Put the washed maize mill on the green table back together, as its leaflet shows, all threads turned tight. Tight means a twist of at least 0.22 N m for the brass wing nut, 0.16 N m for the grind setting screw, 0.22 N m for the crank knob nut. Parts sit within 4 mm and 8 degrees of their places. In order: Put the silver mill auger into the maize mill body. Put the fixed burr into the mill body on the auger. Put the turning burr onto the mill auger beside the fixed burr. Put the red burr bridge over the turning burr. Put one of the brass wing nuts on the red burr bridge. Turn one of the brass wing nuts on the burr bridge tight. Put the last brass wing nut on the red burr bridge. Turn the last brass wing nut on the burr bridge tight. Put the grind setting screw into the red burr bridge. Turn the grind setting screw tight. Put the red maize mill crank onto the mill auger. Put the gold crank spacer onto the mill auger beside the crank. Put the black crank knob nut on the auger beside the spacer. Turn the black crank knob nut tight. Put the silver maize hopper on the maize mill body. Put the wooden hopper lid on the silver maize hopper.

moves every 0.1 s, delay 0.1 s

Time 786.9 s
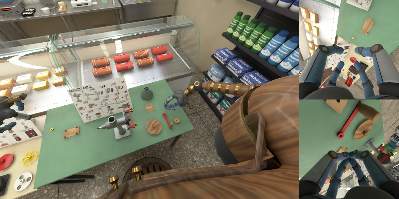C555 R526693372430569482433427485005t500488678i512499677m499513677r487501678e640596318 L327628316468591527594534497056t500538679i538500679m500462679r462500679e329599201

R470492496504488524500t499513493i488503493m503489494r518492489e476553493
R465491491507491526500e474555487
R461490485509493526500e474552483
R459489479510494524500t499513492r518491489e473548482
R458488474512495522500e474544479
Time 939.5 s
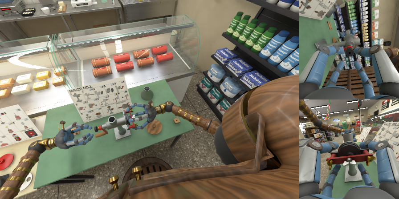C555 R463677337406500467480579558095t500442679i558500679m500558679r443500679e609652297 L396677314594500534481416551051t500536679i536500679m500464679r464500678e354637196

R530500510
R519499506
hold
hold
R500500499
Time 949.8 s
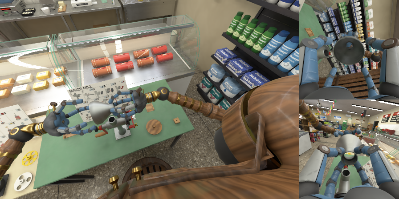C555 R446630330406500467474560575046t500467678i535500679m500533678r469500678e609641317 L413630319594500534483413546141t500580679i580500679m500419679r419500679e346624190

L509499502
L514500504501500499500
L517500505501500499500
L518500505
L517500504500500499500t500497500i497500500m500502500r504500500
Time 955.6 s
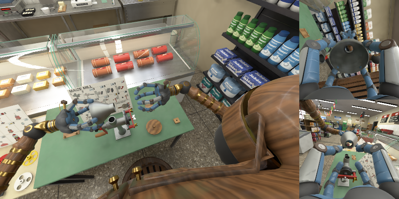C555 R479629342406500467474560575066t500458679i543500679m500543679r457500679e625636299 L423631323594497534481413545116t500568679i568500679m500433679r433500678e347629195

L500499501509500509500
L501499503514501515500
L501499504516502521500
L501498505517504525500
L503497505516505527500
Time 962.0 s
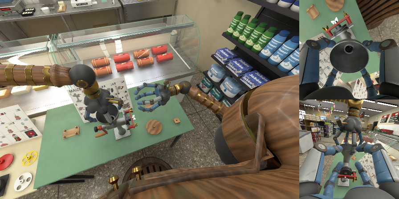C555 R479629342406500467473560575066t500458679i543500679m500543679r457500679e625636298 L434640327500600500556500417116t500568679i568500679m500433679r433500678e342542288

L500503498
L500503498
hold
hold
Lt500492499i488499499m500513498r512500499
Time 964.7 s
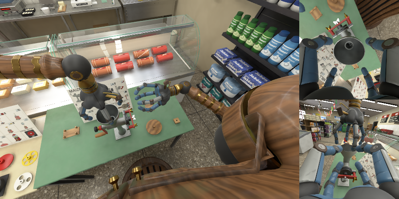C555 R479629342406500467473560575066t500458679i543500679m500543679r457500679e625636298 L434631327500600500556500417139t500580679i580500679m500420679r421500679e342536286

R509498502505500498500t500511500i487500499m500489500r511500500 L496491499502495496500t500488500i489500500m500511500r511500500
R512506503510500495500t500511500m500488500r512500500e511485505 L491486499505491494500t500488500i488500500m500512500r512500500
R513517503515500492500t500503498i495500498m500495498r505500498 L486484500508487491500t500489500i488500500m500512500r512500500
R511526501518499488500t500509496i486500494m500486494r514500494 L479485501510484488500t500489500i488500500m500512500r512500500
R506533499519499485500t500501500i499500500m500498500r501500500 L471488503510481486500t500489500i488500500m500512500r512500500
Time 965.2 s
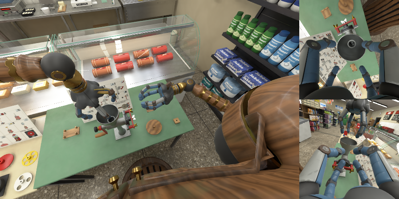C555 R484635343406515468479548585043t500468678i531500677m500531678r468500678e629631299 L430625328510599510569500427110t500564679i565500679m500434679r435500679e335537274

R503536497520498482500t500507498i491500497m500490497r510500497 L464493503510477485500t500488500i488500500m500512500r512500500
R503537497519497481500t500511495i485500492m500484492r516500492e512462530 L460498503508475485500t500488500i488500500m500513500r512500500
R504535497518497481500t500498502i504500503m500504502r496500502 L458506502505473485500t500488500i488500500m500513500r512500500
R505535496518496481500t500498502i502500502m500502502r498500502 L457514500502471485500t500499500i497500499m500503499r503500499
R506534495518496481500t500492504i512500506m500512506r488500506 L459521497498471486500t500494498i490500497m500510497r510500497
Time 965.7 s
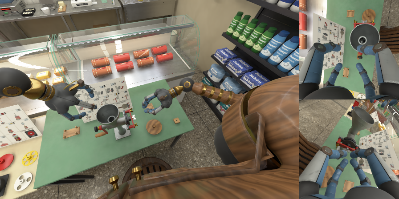C555 R487657343420554476485520597026t500476676i521500675m500521675r478500675e636614311 L410624331527591533593485466072t500545679i548500679m500453679r453500679e322551235

R506534494519497481500r494500503 L462528495495472486500t500497500i496500500m500504500r504500500
R507534494519498481500 L466535492493473486500t500496499i495500499m500506499r505500499
R509534494519497481500 L470539489492475487500t500492498i489500497m500512497r511500497
R511536494519495481500 L476543487491476488500t500501500i501500500m501500500r500500501
R512537494517494481500 L481546486490477489500t500496499i495500499m500506498r506500499
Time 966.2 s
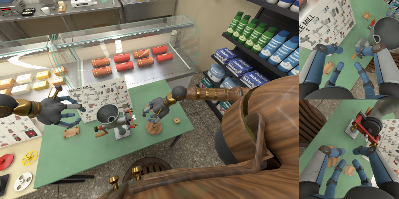C555 R492678341445583496480491598039t500471679i529500678m500529678r471500679e633603325 L391643327532587538589459519055t500539677i538500676m500464676r463500676e322571209

R514538494513491479500 L485548485488478489500t500504502i505500503m500493503r494500503
R516538495509489478500 L489550484487480489500m500495502
R515534496505488480500 L493551484486482489500m500494502
R513529496501488483500 L497551483485484489500r498500500e507529500
R509521497499491488500 L501551483484485490500i501500500e506528505
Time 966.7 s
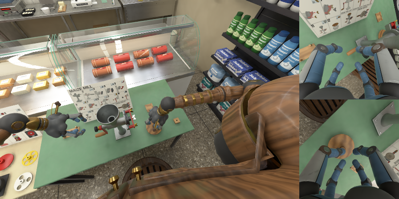C555 R501698339477597506456484588039t500470679i529500678m500529678r470500679e620607340 L384671319539587530563451561065t500542679i542500679m500458679r458500679e326587200

R505513498499494493500 L504551485484485491500e506527510
R503506499500497496500 L508544489486487493500
L510536492488489495500
L509525495492492497500
L507516498496495498500
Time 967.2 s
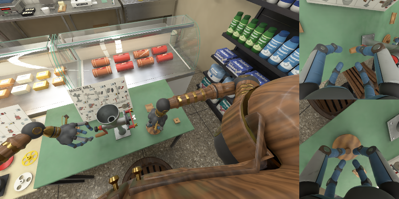C555 R503703339487599504448490585039t500470679i529500678m500529678r470500679e612606347 L388696312547587518537463585065t500543679i542500679m500457679r457500679e330601204

L509516501498497500500
L512519504
L512520504
L511518503e506516507
L508512501e505512504
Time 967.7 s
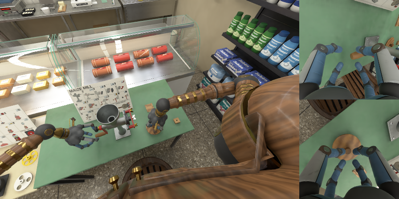C555 R503703339487599504448490585039t500470679i529500678m500529678r470500679e612606347 L393706314547587517534465587065t500543679i543500679m500457679r457500679e331607208

L506508499
L504503496
L504500493
L503499493
L502499494
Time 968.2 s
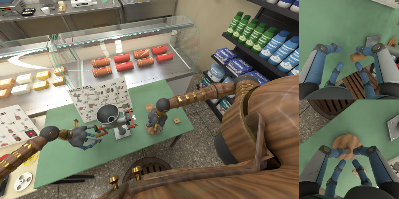C555 R503704339487599504448490585039t500470679i529500678m500529678r470500679e612606347 L396709312547587517534465587066t500543679i543500679m500457679r457500679e333611208

L502499496
hold
L499498501
L496495503
L493488501
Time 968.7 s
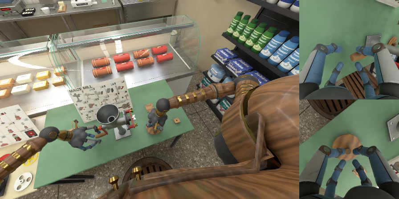C555 R503704339487599504448490585039t500470679i529500678m500529678r470500679e612606347 L395709312547587517534465587066t500543679i543500679m500457679r457500679e333610207

L490480497
L487473494
L485471493
L491481496
hold
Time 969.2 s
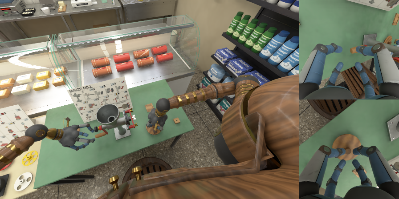C555 R503703339487599504448490585039t500470679i529500678m500529678r470500679e612606347 L388697310546587517534465587066t500543679i543500679m500457679r457500679e330602203

L501499500
hold
hold
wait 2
L501499500
hold
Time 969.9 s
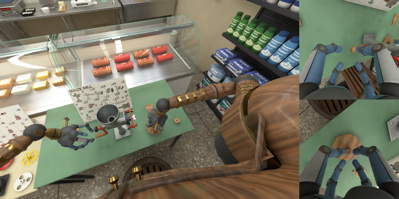C555 R503703339487599504448490585039t500470679i529500678m500529678r470500679e612606347 L389696310547587517534465587066t500543679i543500679m500457679r457500679e330601203

hold
hold
R501505499
R501510499
R501513499
R501515499e497505500
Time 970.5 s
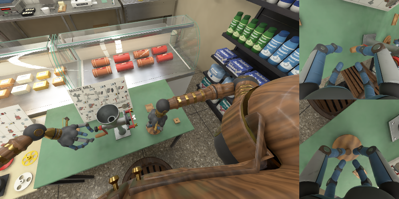C555 R503706339487599504448490585039t500470679i529500678m500529678r470500679e612607347 L389696310547587517534465587066t500543679i543500679m500457679r457500679e330601203

R501514499
R500512500
R501509500
R501507499t500502500i498500500m500498500r502500500
R501505499t500504500i496500500m500496500r505500500
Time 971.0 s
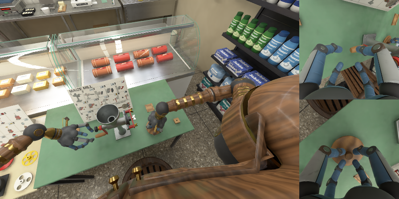C555 R503713339487599504448490585039t500470679i529500678m500529678r470500679e610610346 L389696310547587517534465587066t500543679i543500679m500457679r457500679e330601203

R501503499t500504500
R501501499t500504500i496500500m500496500r505500500
Rt500504500i496500500m500496500r505500500
Rt500504500i496500500m500496500r505500500
Rt500504500i496500500m500496500r505500500
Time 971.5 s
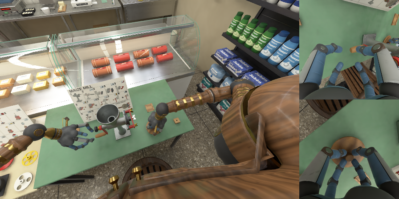C555 R503715339487599504448490585028t500476679i524500679m500524679r477500679e610611346 L389696310547587517534465587066t500543679i543500679m500457679r457500679e330601203

Rt500504500i495500500m500495500r501500500
Rt500503499i495500498m500495498r506500497
Rt500510494i485500491m500484491r517500490
Rt500516490i476500485m500475484r526500484
Rt500513492i481500488m500481488r521500488
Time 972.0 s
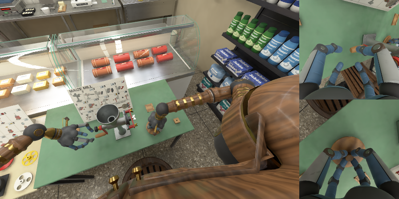C555 R503715339487599504448490585021t500480678i521500678m500521679r480500678e610611346 L389696310547587517534465587066t500543679i543500679m500457679r457500679e330601203

Ri482501489r520500489
hold
hold
R501494500 L499494499e501502498
R501487501 L497488500501499501500e500497496
R502476506501501501500 L493480502503497504500e497488495
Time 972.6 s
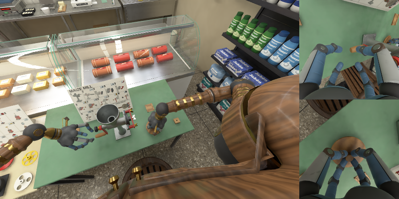C555 R503714339487599504448490585021t500480678i521500678m500521678r480500678e610611346 L388695310547587517534465587066t500543679i543500679m500457679r457500679e330601202

R503465512503502502500 L489473505504495507500e496483493
R503455519505502503500t500514492i479501488m500479488r522500487 L485468510506493509500e497484491
R503450524505503503500t500516491i476501486m500476486r525500485 L482467515509491512500
R502448526506503503500t500518490i474500484m500473484r528500483 L481468519510490514500
R501447527507503503500e510469504 L479468522509490515500
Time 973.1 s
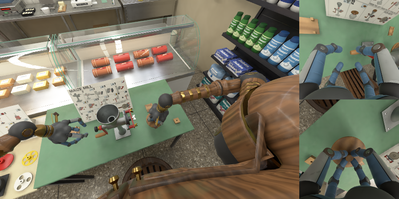C555 R504693347483598510452483586021t500480678i521500678m500521678r480500678e616599347 L380681316531590530529460587066t500543679i543500679m500457679r457500679e329593197

R500447527507503503500t500517489r527500483e507468505 L476467525506491514500
R497446526506502503500i474501484e506469505 L475467526504491513500
R495446524506502503500e502470506 L474466526501492512500
R494445523506503503500e498471507 L472465525498492511500
R491445521505503503500e495471509 L471463521496491511500
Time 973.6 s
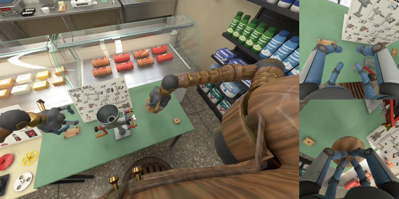C555 R502664362479595523457470585020t500480677i521500678m500520678r481500678e620582349 L365663330502591542525459588066t500543679i543500679m500457679r457500679e325586204

R488445518504503503500e491471511 L471463516495491511500
R484445514502503502500e485471515 L475466508496492510500
R479446510500502502500e482472517 L480471500498493508500
R473449504500502502500e475472520 L487481496500494506500e499488506
R468452497499502502500e468474522 L494490495501496505500e500494504
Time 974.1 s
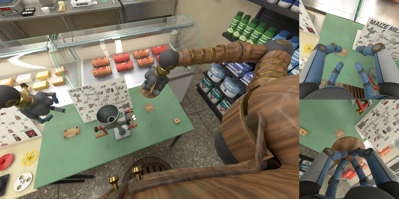C555 R494634371476593528463464586020t500480677i521500678m500520678r481500678e615566355 L350645336480592534517469594066t500543679i543500679m500457679r457500679e321570217

R463458488498502503500e461479524 L498496497e499497505
R458464481498502503500e455481525 L500498499
R456475474496502502500e449484525
R455484468495502501500e445488524
R456492463494502500500e440491521
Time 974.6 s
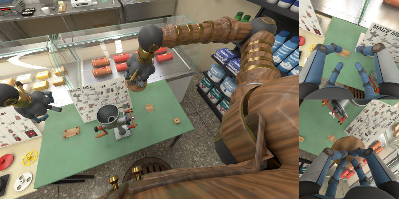C555 R473612364474593525468467589020t500480677i521500678m500520678r481500678e593553368 L348642335474591534515469594066t500543679i543500679m500457679r457500679e321568218

R457498460493501498500e437496519
R460505459493501497500e436500515
R462511459493501496500e437501511
R464516460494501496500e436505506
R467520462494502495500e439510503
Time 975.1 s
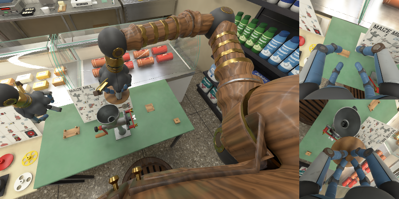C555 R449613342480597514470480593020t500480677i521500678m500520678r481500678e558549377 L348642335474591533515469594066t500543679i543500679m500457679r457500679e322567218

R474523468495502496500e450513500
R481522475497501497500e463513499
R491518484e479511499
R497512492499500500500e490507499
R501505497e498505500
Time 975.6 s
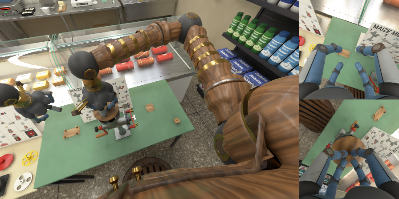C555 R437625327488599508472489595020t500480677i521500678m500520678r481500678e533554377 L348642335474591534515469594066t500543679i543500679m500457679r457500679e322567218

R502501499
hold
hold
Rt500517490m501473483
hold
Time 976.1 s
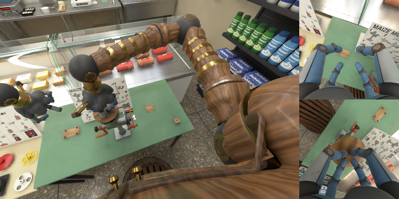C555 R436627326488599507472490595020t500480677i521500678m500520678r481500678e532555377 L348642335474591534515469594066t500543679i543500679m500457679r457500679e322567218

hold
hold
hold
R502499500
L502499499
R502499500
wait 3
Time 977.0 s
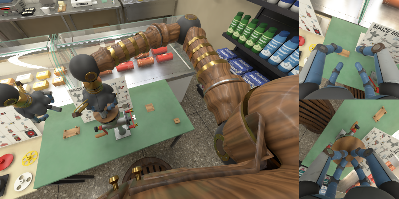C555 R436627326488599507472490595020t500480677i521500678m500520678r481500678e532555377 L348642335474591534515469594066t500543679i543500679m500457679r457500679e322567218

R502500500500501498500
R502502500500501496500
R502503499
R501504499
R502504499
R502504499
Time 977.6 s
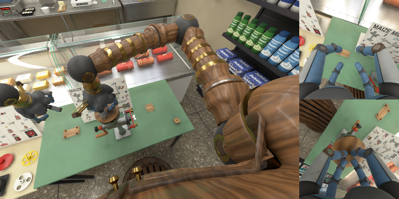C555 R436629327491599507472491596020t500480677i521500678m500520678r481500678e531556377 L348642335474591534515469594066t500543679i543500679m500457679r457500679e322567218

R502505499
R501505499
R501504499
R501504499
R502505499
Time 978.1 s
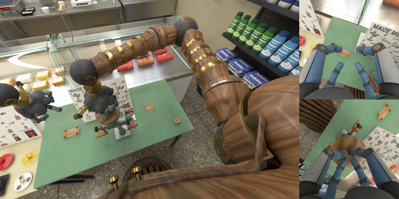C555 R436632327491599507472491596020t500480677i521500678m500520678r481500678e530558377 L348642335474591534515469594066t500543679i543500679m500457679r457500679e322567218

R502504500
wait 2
R501501499t500513493i480502489m500479488r521500488
Rt500504498i493501497m500493497r507500497
Rt500499500i501500500m500501500r499500500
Rt500499500i501500500m500501500r499500500
R502501500t500498500i502500500m500501500r499500500
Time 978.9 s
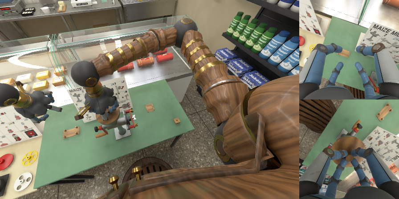C555 R436633327491599507472491596023t500479678i522500678m500522678r479500679e530559377 L348642335474591534515469594066t500543679i543500679m500457679r457500679e322567218

Rm500502499r498500499
Rt500494500i505500500m500506500r493500500
R501499499t500491500i508500500m500507500r490500500
Rt500493501r493500501
Ri503500501
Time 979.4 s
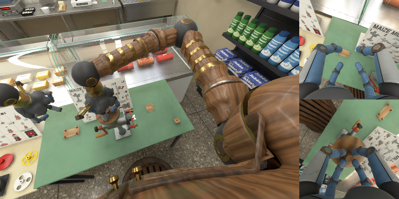C555 R436634327491599507472491596035t500472678i527500678m500527678r473500678e530559377 L348642335474591534515469594066t500543679i543500679m500457679r457500679e322567218

R502499499
hold
hold
R501498499m500501501
hold
R502496499
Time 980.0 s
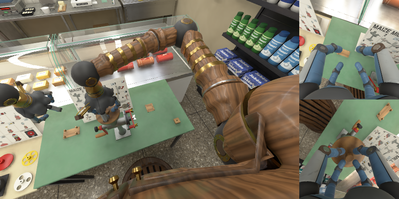C555 R436633327491599507472491596042t500469679i530500679m500531679r470500679e530559377 L348642335474591534515469594066t500543679i543500679m500457679r457500679e322567218

R502492499
R502486499e501491500
R501482499e499487499
R501479499
R501480499
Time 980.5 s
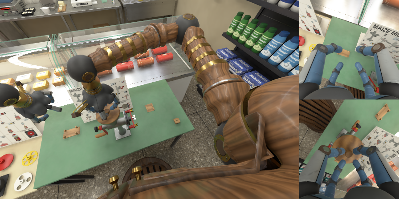C555 R436627327491599507472491596043t500469679i530500679m500531679r470500679e530555377 L348642335474591534515469594066t500543679i543500679m500457679r457500679e322567218

R502488500
R502496500
hold
hold
R503495500501500501500
R507492503503500502500
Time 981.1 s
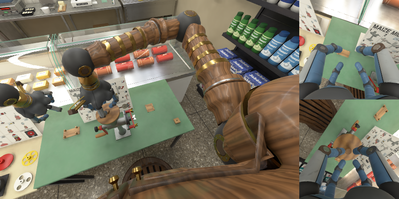C555 R436622327491599507472491596043t500469679i530500679m500531679r470500679e531552377 L348642335474591534515469594066t500543679i543500679m500457679r457500679e322567218

R514493512506500504500
R522497521509501506500
R531503529510501506500e542493501
R537508535511502505500
R540511537510502502500
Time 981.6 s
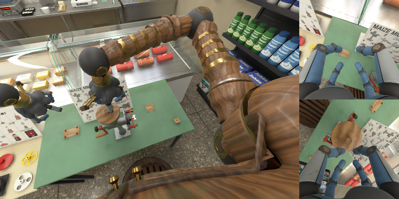C555 R445621336483597520474477594042t500469679i530500679m500531679r470500679e545549378 L348642335475591534515469594066t500543679i543500679m500457679r457500679e322567218

R541513537509502500500e548502496
R542514537507503498500e548500494
R543513536505503497500e547499491
R544513535504503496500e544500489
R545513534503503496500e545502487
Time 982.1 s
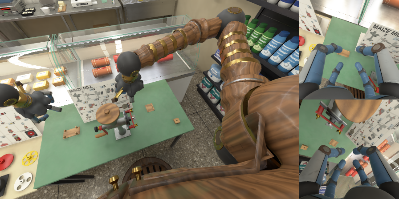C555 R467628358485593534478463590042t500469679i530500679m500531679r470500679e573549375 L348642335474591534515469594066t500543679i543500679m500457679r457500679e322568218

R545512533502502496500e544500485
R546511533501502496500e543498482
R547510532501502497500e544500479
R548510531502502497500e542501478
R548509530502502497500e539499477
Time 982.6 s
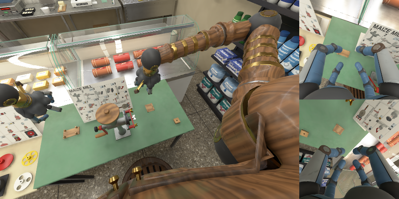C555 R492635377492592537479462590042t500469679i530500679m500531679r470500679e598549365 L348642335475591534515469594066t500543679i543500679m500457679r457500679e321568217

R548509529501502498500e538499475
R549508527500502498500e538498473
R550506527501502498500e536498472
R550506525e533500471
R549504524502501500500e531500470
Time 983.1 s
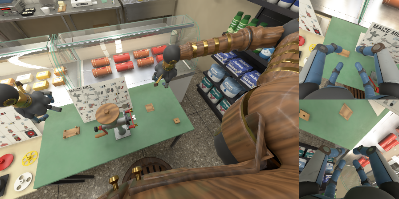C555 R518640394497592539480461590042t500469679i530500679m500531679r470500679e620548350 L348642335475591534515469594066t500543679i543500679m500457679r457500679e321568217

R545503519502501500500e525499473
R537502514502501499500e520499478
R525500509502501499500e512501486
R515499506502501500500e508501491
R507499502
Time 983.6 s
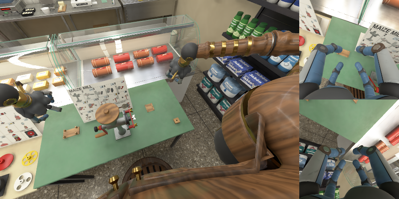C555 R540642404499591542481459589042t500469679i530500679m500531679r470500679e633547336 L348641335474591534515469594066t500543679i543500679m500457679r457500679e321567218

hold
R500499499
hold
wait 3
R499499498
hold
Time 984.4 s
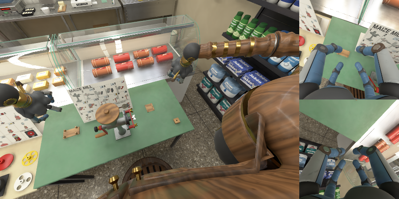C555 R542642405499590543482458589042t500469679i530500679m500531679r470500679e634547335 L348642335474591534515469594066t500543679i543500679m500457679r457500679e321568218

hold
hold
hold
hold
hold
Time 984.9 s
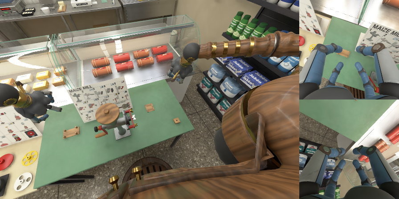C555 R541642405499590543482458589042t500469679i530500679m500531679r470500679e634547335 L348642335474591534515469594066t500543679i543500679m500457679r457500679e321568218

hold
hold
hold
hold
hold
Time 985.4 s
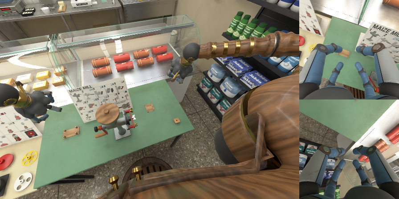C555 R541642405499590543482458589042t500469679i530500679m500531679r470500679e634547335 L348642335474591534515469594066t500543679i543500679m500457679r457500679e321568218

done
